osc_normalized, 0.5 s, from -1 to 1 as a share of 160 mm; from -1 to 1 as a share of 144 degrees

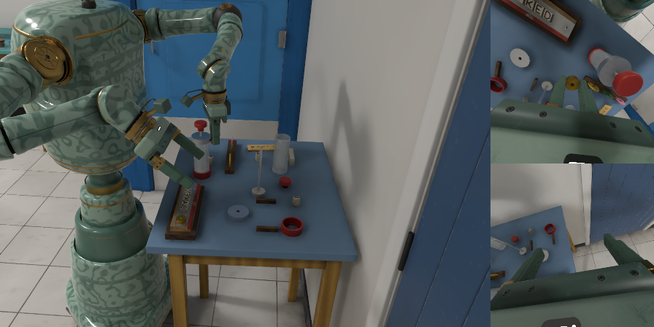R 480 -313 266, 76 16 -63, 20 -98 0, 110. L 413 4 173, 0 2 -100, -54 84 1, 24. Base. Camera 788 -998 717, -23 83 -51, 96 29 3

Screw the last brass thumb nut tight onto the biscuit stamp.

[0.000, 0.000, 0.000, 0.000, 0.000, 0.000, -1.00, -0.299, -0.381, -0.356, 0.000, 0.000, 0.000, 1.00, 0.000, 0.000, 0.000]
